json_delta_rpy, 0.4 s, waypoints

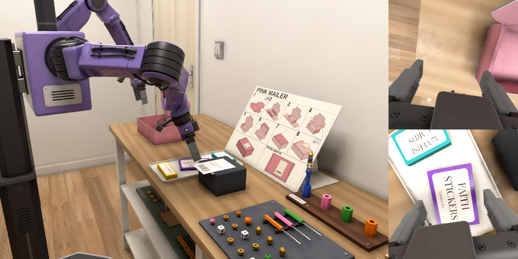R 452 -274 59, 31 -14 -94, -41 -91 0, 94. L 502 320 142, 17 -1 -99, -8 -100 0, 94. Base. Camera -116 -1159 474, 51 80 -30, 84 -54 0

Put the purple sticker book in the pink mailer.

{"right": {"position": {"x": -0.3, "y": 0.9, "z": -34.6}}, "left": {"position": {"x": 0.0, "y": -0.1, "z": 0.0}}}
